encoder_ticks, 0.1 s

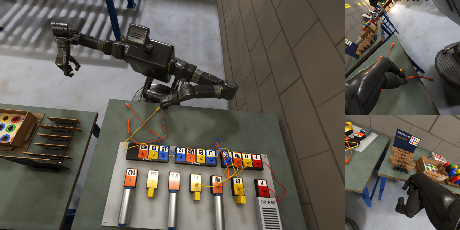R joints 141 83 -72 119 104 -93 47, 421 -320 985, 0 26 -97, 100 0 0, 12, tips 18 27 106, 17 66 108, 7 43 74, -10 40 66, -21 39 59. L joints 122 83 -78 135 121 -71 -20, 359 214 848, 0 0 -100, -26 97 0, 0, tips 15 -43 125, 17 -51 126, 6 -44 69, -10 -40 61, -21 -39 55. Torso joints 84. Base. Camera 878 362 1742, -47 -9 -88, -33 94 8
3657,2992,1226,3406,3236,988,2584,12,18,27,106,17,66,108,7,43,74,-10,40,66,-21,39,59,3441,2988,1164,3584,3429,1240,1822,0,15,-43,125,17,-51,126,6,-44,69,-10,-40,61,-21,-39,55,84,0,0,2048

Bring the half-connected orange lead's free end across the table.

3652,2994,1223,3408,3233,993,2583,13,17,27,106,17,67,108,7,43,74,-10,40,66,-21,39,59,3491,2973,1152,3560,3459,1212,1830,0,17,-68,115,21,-27,114,6,-44,66,-10,-40,59,-21,-39,53,86,0,0,2048
